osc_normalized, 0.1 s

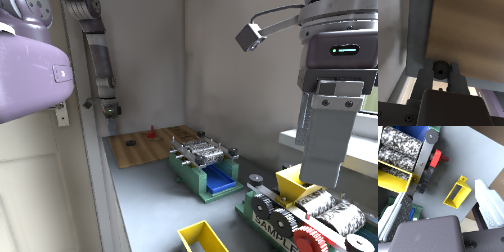R 401 -301 212, 0 0 -100, -81 -58 0, 94. L 250 468 36, 0 0 -100, 2 -100 0, 23. Base. Camera 177 -414 304, 45 85 -28, 88 -47 0

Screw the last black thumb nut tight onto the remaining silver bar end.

[0.000, 0.000, 0.000, 0.000, 0.000, 0.000, -1.00, 0.038, -0.098, 0.036, 0.001, 0.001, 0.082, 0.71, 0.000, 0.000, 0.000]
